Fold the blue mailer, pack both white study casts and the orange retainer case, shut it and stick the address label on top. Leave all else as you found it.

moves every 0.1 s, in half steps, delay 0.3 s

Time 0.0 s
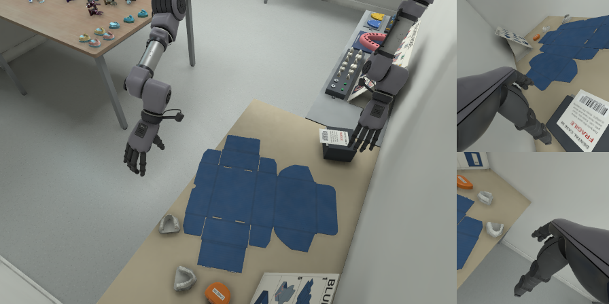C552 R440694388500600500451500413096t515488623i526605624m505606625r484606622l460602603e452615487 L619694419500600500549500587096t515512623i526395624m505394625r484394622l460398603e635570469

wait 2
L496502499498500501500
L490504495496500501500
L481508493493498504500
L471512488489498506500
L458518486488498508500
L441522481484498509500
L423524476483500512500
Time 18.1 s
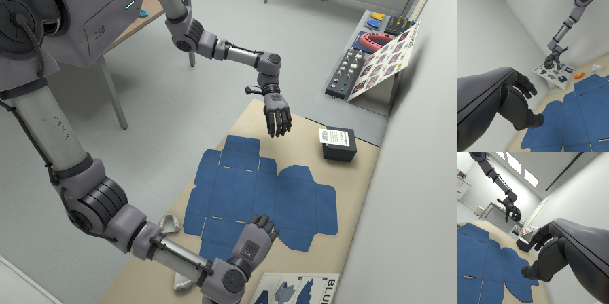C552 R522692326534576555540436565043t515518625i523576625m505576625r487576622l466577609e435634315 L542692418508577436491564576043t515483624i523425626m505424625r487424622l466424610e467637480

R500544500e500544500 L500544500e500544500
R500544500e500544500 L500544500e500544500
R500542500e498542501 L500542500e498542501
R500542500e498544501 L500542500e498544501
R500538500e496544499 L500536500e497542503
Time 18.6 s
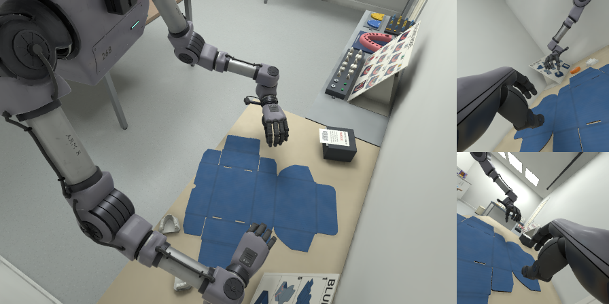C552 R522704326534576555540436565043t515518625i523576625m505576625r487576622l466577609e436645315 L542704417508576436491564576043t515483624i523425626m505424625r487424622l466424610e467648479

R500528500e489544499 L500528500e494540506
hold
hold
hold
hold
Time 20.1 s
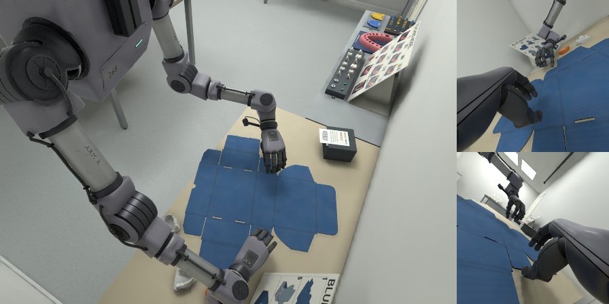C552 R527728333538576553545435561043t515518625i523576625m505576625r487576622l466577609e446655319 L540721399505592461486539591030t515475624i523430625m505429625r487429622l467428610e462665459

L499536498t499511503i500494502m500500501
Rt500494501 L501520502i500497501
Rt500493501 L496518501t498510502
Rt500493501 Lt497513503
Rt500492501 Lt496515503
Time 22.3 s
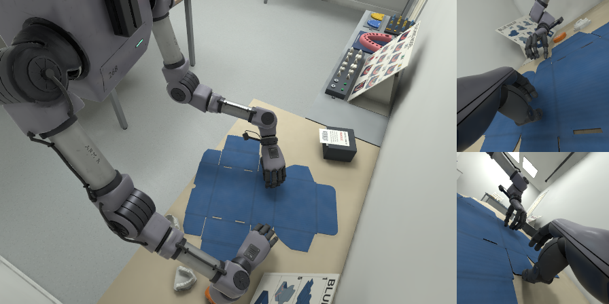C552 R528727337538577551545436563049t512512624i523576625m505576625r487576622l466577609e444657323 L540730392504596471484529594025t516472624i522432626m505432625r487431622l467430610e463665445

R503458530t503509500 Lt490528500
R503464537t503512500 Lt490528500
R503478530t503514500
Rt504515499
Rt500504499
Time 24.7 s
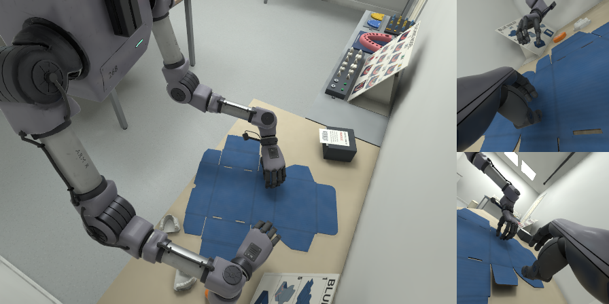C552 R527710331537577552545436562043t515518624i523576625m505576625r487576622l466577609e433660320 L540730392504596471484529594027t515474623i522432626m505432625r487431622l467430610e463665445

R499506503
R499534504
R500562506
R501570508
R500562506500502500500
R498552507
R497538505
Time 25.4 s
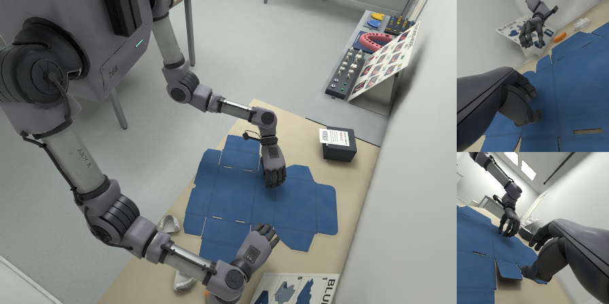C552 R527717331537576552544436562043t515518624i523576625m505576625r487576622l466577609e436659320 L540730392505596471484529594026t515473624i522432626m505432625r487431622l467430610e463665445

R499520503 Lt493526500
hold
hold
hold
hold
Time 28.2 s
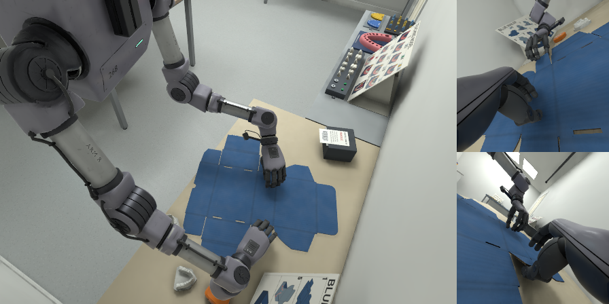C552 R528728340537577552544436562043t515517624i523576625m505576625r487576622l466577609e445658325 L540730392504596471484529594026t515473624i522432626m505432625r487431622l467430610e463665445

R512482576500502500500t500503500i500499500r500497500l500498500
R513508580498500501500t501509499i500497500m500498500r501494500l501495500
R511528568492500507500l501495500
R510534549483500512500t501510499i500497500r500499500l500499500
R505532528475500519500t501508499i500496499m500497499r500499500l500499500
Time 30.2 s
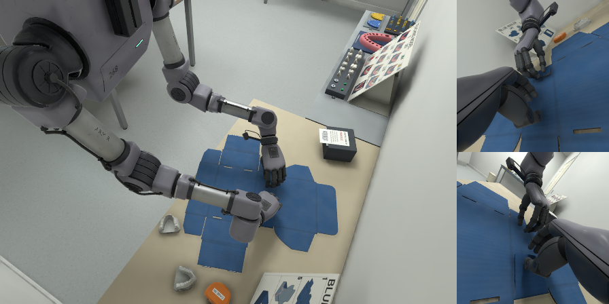C552 R534729364517595525556469577020t518534622i522569625m505568625r487569622l467570609e443661355 L541730393505595470485530594031t513477624i522431626m505431625r487430622l467430610e463665446

Rt494471502 L503484547467500496500t505486500
Rt494470502 L504486545467500496500t505495501i500501499m500499499r500496500l499496500
Rt494469501 L505486547467500496500t504504500i500497500m500498500
Rt494468501 L507488554473500496500t502506499m500498500
Rt493467501 L509496568485500499500t501499499
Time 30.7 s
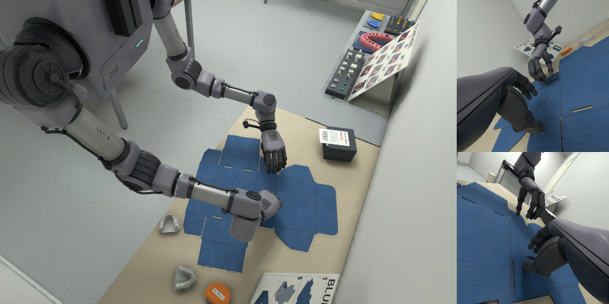C552 R534729365517595525557469577022t516531624i522569625m505568625r487569622l467570609e443661355 L542724405508586449487552585051t512493625i523427626m505426625r487427622l466426610e465664463

Rt493466500 L510510570t500492499i500499500
L507526554t500490500
Rt493466500 L502536531t500493500
Rt493466500 L499536509t500493500
L496526495t500494500
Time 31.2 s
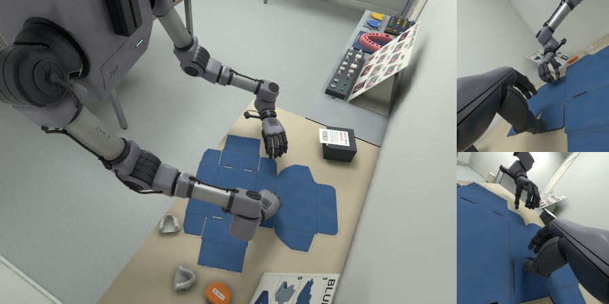C552 R534728365518595526557469576024t516529624i522569625m505568625r487569622l467570609e443661355 L545723420510577437488564576052t515492624i523424626m505424625r487424622l466423610e471660476

L493514485t501484498i499508499m500504499
L489508480t500499500i500499500m500499500
L491502478t500503501i500498500m500499500
L493500479
L493502483t500504501
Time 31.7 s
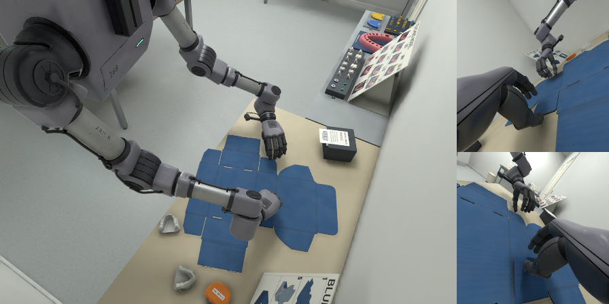C552 R534729366517595526557469576025t516529623i522569625m505568625r487569622l467570609e443661355 L545729421510577437488564576034t516477624i523428625m505426625r487424622l466423610e477658474

L493504483
L493500485
L493490485
Rt493468500 L493474485
L493458483
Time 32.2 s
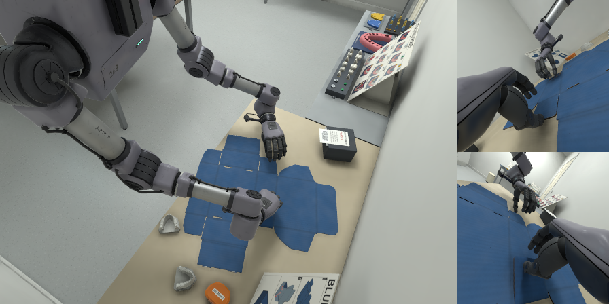C552 R534728366517595525557469576026t516528624i522569625m505568625r487569622l467570609e443661355 L545728419510577437489563577044t514483624i523424625m505424625r487424622l466423610e475659473

L491452480t502494499
L491454471t503493499
L491458465t503491499
Rt493469500 L489470466t503490499
L490486476t503490499
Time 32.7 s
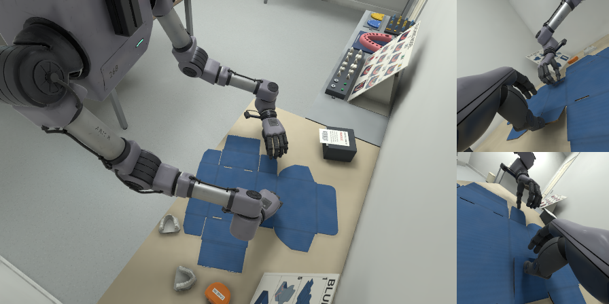C552 R534728366517595525557469576026t515527623i522569625m505568625r487569622l467570609e443661355 L544719416510577437489563577049t513488625i523424625m505424625r487424622l466423610e470661475

Lt503492500
L495504491
hold
Rt494470500 Lt501501501
L494506496t501504501
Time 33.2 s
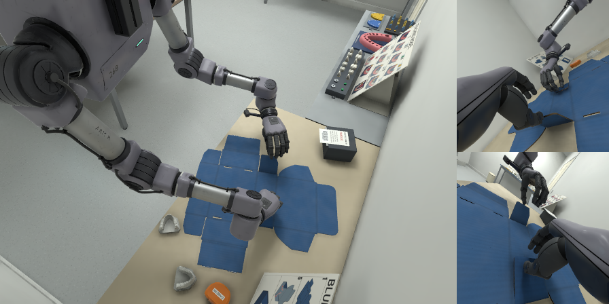C552 R534728366517595525557469576026t515527623i522569625m505568625r487569622l467570609e443661355 L543713412510577437489563576038t516477623i523424625m505424625r487424622l466423610e466662475

L501508523t500506501
L506512557t500507501
L509534567t499505501
L507562548t499502500
Rt495471501 L497570503t499501500
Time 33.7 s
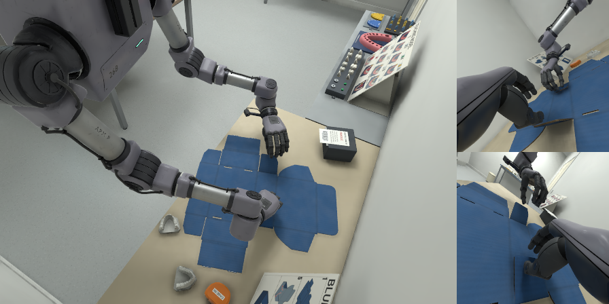C552 R534729365517595525557469576026t515528623i522569625m505568625r487569622l467570609e443661355 L544714415510577437488564576040t517479624i523424625m505424625r487424622l466423610e466661476

Rt495472501 L490554463
L484520438
Rt495472501 L483484428
L481466422
L483464421
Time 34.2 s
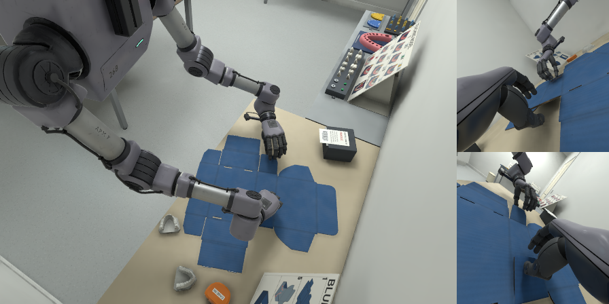C552 R534729365517595525557469577026t515527623i522569625m505568625r487569622l467570609e443661355 L545727418510576436488565575043t515482625i523424625m505424625r487424622l466423610e475659475

L482484418
L482512418t500498500
Rt496473501 L485534435t500497499
L489538459t500496499
Rt496472502 L492530482
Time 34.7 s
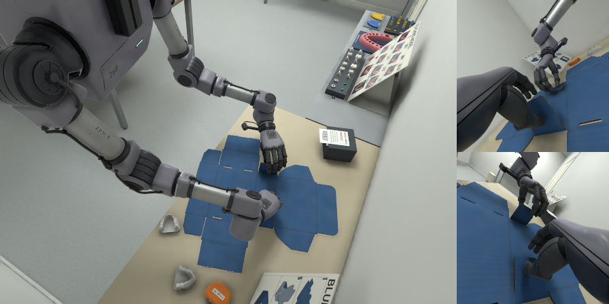C552 R534729365517595525557469577027t515527623i522569625m505568625r487569622l467570609e443661355 L541721399510577437488564576045t515484625i523424625m505424625r487424622l466423610e466664465

L495518491t500499500
Rt495473502
L494508496t500505501
Lt500507502
Lt500508502
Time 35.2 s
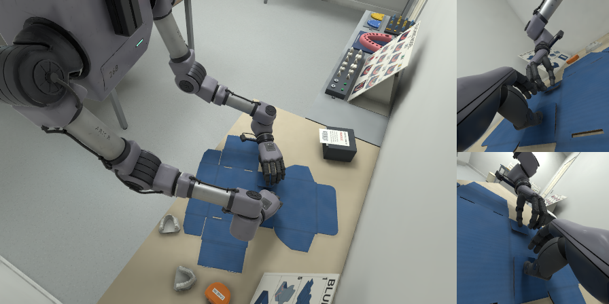C552 R534729365518595525557469577027t515527623i522569625m505568625r487569622l467570609e443661355 L540727391510577437488564576037t515477623i523424625m505424625r487424622l466423610e469664457

R486522494 L494506496t500509502
R484490490505498496500 L493478498t500510502
R482450483508498493500t497478502 L492440501t499511502i500501500m500501500l500501500
R477422476517498488500t502511499i500496499m500498499 L485418511500500500500
R476412470522496484500t505537494i499490497m500496498r500501500l500501500 L483418524504502499500t500500499r500501500l500500499
R448436464522488484500t506547488i499485495m500493497 L459444530510508499500t500493499i500501500r500502500l500501500
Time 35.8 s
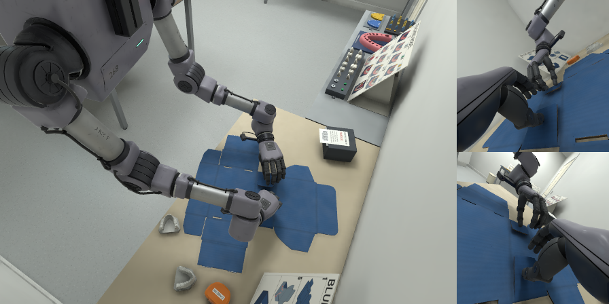C552 R533728365518595526556469577039t513515625i522569625m505569625r487569622l467570609e442662355 L540725391510577437488564576042t515481625i523424625m505424625r487424622l466423610e467664457

R418466461520480489500t501500500i501507501m500505501r500503500l499503500 L430474529517514501500t501485497i500505499m500502499r500503500l501502500
R400494465517476493500i501512503 L410502527520518502500t502475495i499511498m500505499
R397504466515476493500t498481506i501510503m500504502r500498500l500498500 L407510526519518500500t500499500i500502500m500502500r500502500l501502500
R395508469515474495500t500490502i500505501m500503500r500501500l500501500 L409514523521518500500t499504501m500499501r500502500l500502500
R398508470513474496500t500497500i500501500m500501500r500499500l500499500 L409516523521518500500i500497501m500499501r500501500l500501500
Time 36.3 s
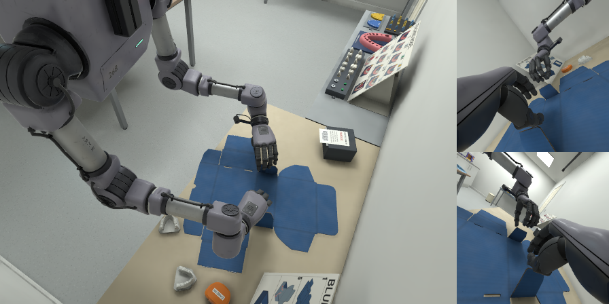C552 R520711357524587543545451575012t516538621i522563623m505567624r487571622l467572609e428665346 L529710397506582444493557582035t515477624i523428625m505426625r487426622l466425609e453666464

R402508469513474496500t500495500i500505500m500505500r500504500l499504500 L411516523521518501500i500499500r500502500l501503500
R399510467511474496500t500499500i500501500m500501500r500501500l500501500 L409516523521518501500t501494499i500504499m500502499r500503500l501503500
R400510469511476496500t500497500i500503500m500503500r500504500l499504500 L412516520521516501500t500499500i500502500m500502500r500502500l500502500
R409508473510478497500t500497500i500502500m500502500r500503500 L420514519519516500500t500498500i500501500m500501500r500502500l500501500
R435506481508484498500i500503500 L442510516515512500500t501488497i500506499m500504499
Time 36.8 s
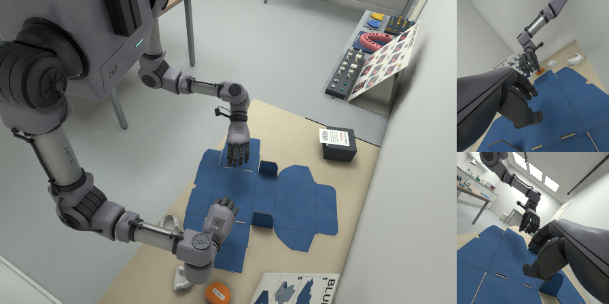C552 R494712349518580557526441576037t515521624i523573625m505573625r487572622l466573609e412665330 L505714404499591460507540591033t515477624i523429625m505427625r487429622l467428609e435665465

R465504488504490499500 L469506508t500501500i500500501m500501500
R489502497 L490504503503502501500t500497500i500502500m500501500
Lt499508502i500497501m500500501
hold
L502500499
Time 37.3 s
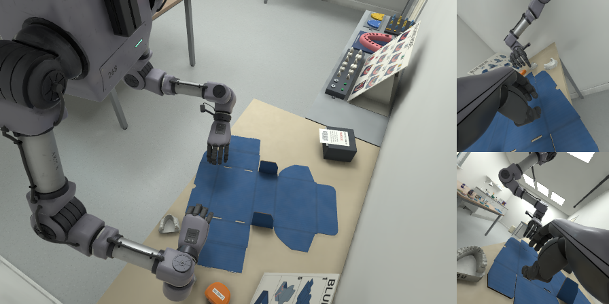C552 R477713344511577563513436576042t515518624i523576625m505575625r487576622l466576609e403662321 L490716408496596471516530594022t516469623i522433625m505430625r487431622l467430609e422663460

Lm500501500
hold
R502500499
hold
hold
hold
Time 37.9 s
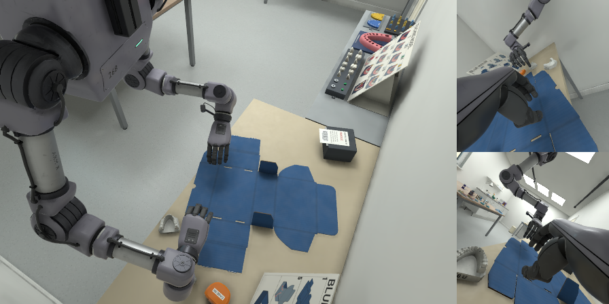C552 R477713344511577563513436576042t515518624i523576625m505575625r487576622l466576609e403662321 L490716408495596471516529594029t515475624i522431626m505431625r487431622l467430609e422663460

R499532492 L497528478500502500500
R499560484502500499500 L493554458
R499566484 L493566460
R499556490 L496562482
R501542502 L500548500
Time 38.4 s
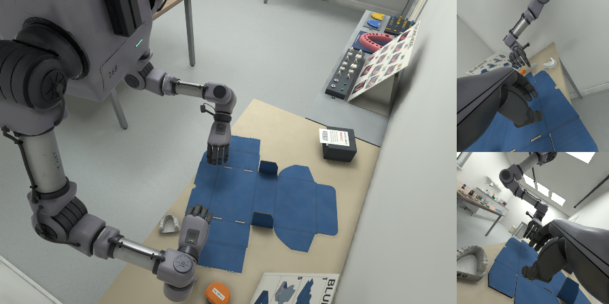C552 R477714344511577563513436576042t515518624i523576625m505575625r487576622l466576609e404662321 L490717408495596471516529594029t515475624i522431626m505431625r487431622l467430609e423663458

R501530504 L500534500
R500514506 L499522496
R500504513 L496520493500500500500
R500500519 Lt497506502
R502500518t500496501 L493516492t497507503
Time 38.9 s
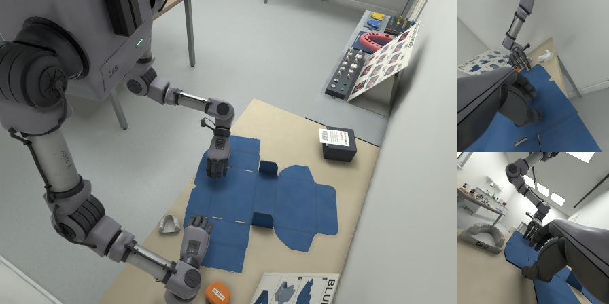C552 R477728343511576564513435575041t515519624i523576625m505575625r487576622l466576609e413663322 L489730403495596472517529594025t517472623i522431626m505431625r487431622l467430609e425664453

R502502520 Lt496508503
R500504519
R499502517 Lt495508502
R499498517
R499482517t499503501 Lt494509502
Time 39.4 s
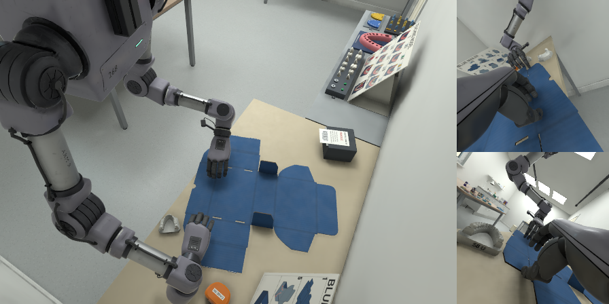C552 R478728345511577563513436576043t515517624i523576625m505575625r487576622l466576609e412663325 L490730402495596473517527595025t517472623i522431626m505431625r487431622l467430609e425664452

R500464519
R502452518t500510500 L494520496t494510502
R503450522t501515499 Lt494512502
R506454532t501517499
R508462537t501519498 Lt494512502
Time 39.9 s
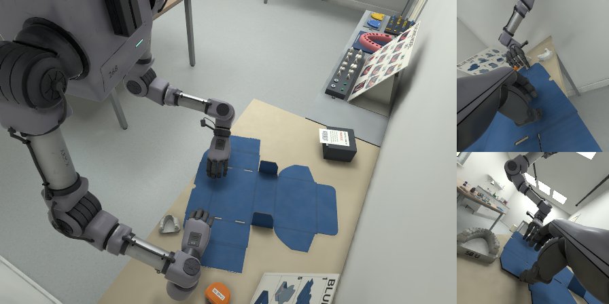C552 R478724347511577562514437576054t514507625i523576625m505575625r487576622l466576609e409664325 L489730403495596473517527595025t516471624i522431626m505431625r487431622l467430609e425664452

R506478532t502520498 Lt494512501
Rt501520498 Lt494513501
R500504513
Rt500502500 Lt493514502
R497502503t500495501 Lt493515502
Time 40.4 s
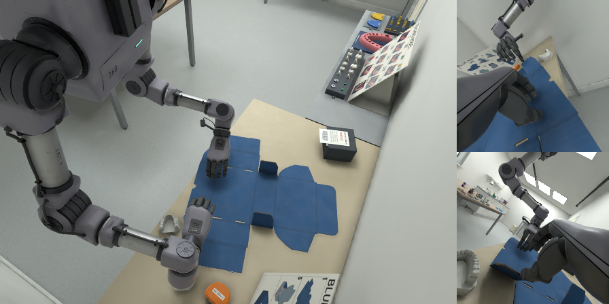C552 R479713352511578562514437577042t515518624i523576625m505575625r487576622l466576609e403664328 L489730402495596473517527595026t516473624i522431626m505431625r487431622l467430609e425664452

Rt500492502 Lt493516502
R495502485t500489502
R488506451t500487503 Lt493517501
R486522431t500486502
R488552437t500493501 Lt493518501
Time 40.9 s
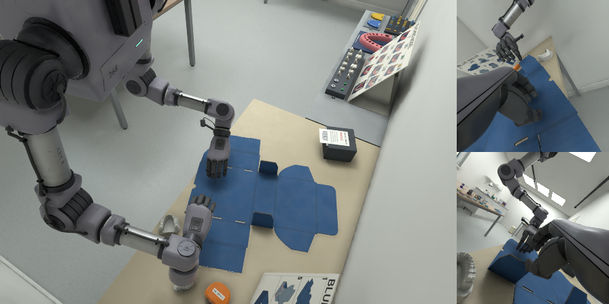C552 R479714353511576564513435575029t515532622i523576625m505575625r487576622l466576609e404664328 L489730402495596473516527595026t516472624i522431626m505431625r487431622l467430609e425664452

R495568472t500498500
R501562516
R508534550498498501500
R513496567 Lt494517502
R513470572
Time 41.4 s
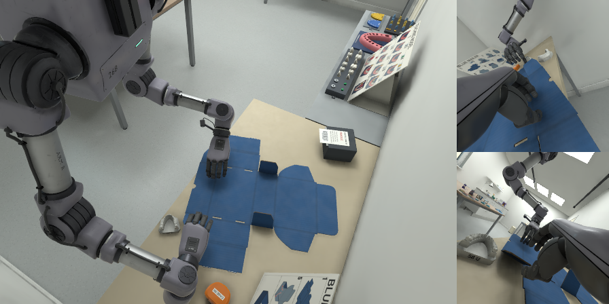C552 R477723342511576564513435575043t515517625i523576625m505575625r487576622l466576609e409662321 L489730402495596473516527595027t515474623i522431626m505431625r487431622l467430609e425664452

R513460572
R512470576 Lt494518502
R514496577
R513522572494500500500t500502500i500498500m500498500r500498500l500498500
R509534554480500504500t500510499i500496500
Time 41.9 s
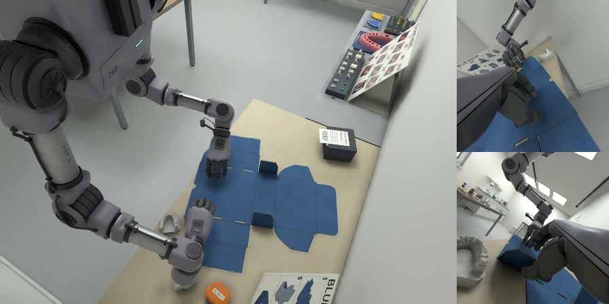C552 R480722358510577564513436575044t515517624i523576625m505575625r487576622l466576609e408665334 L489730402495596473516528595027t515473623i522431626m505431625r487431622l467430609e425664452

R505534534468500506500t501511499r500496500l501496500
R504528518464500505500t501511498i500495499m500497499
R502524508462500506500t501509498i500495499m500496499r500496500l501496500
R499522504465500507500t500507499i500495499m500495499r500497500
R497518505472500505500t500504500i500496500m500496500 Lt493518502
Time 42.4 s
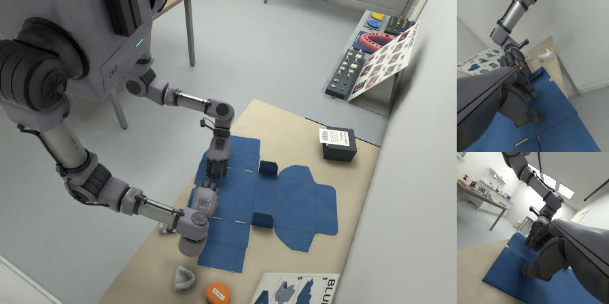C552 R482726373509584554514445582035t515523624i523573625m505573625r487574622l466574609e410666351 L489730402495596473516528595027t515473624i522431626m505431625r487431622l467430609e425664452

R498514507484500503500t500503501i500496500m500496500
R498514507492500502500t499503500i500495500m500497500
R498512507498500501500t498488504i500503501m500501501
Rt498484504
Rt497482505
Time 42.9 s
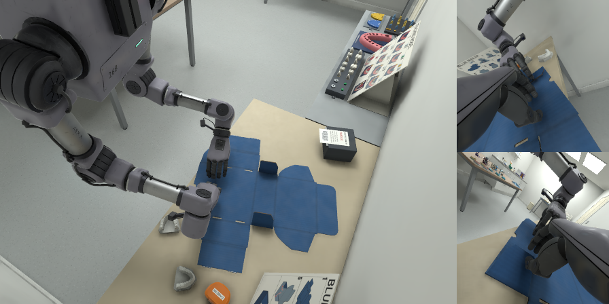C552 R483730373505595530516470594016t517536621i522566624m505568624r487569622l467570609e411665364 L489730402495596473516527595027t516474624i522431626m505431625r487431622l467430609e425664452

Rt497481504
Rt496480504 L498512507492502501500t492519500i500499500m500499500r500499500
R494516502504500499500t495479504 L502490520485502500500
R494516502506500498500t495477504 L506476538478502503500t493522500i500497500m500497500r500497500l499498500
Rt495474504 L507474548472502505500
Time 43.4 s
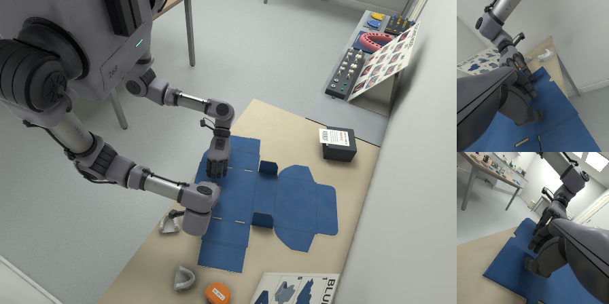C552 R483729373505596528516471594019t517534622i522569625m505568625r487569622l467570609e411665365 L489730402495596473516527595027t516474625i522431626m505431625r487431622l467430609e425664451

Rt494473504 L508478550468500506500t504497500i500496500m500496500r500496500l499496500
Rt494472503 L507482548466500507500t506488500
Rt494471503 L507484548466500507500t506496500i500501499r500496500l499496500
Rt494469502 L508484546468500506500t503498499i500497500m500497500
Rt493468502 L511488553474500504500t502497499m500498500
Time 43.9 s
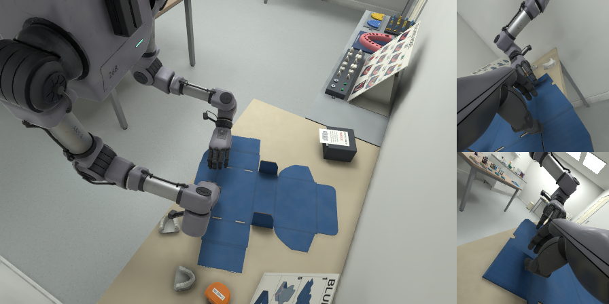C552 R483729373505595530516469594021t517533623i522569625m505568625r487569622l467570609e410665365 L490725410492590457516544588050t509494625i523428626m505428625r487428622l467427609e429663470

Rt493467501 L513496567
Rt493466501 L514508571i500499500
Rt492466500 L509524554498500501500
Rt492465500 L505534530
Rt492465499 L501534510
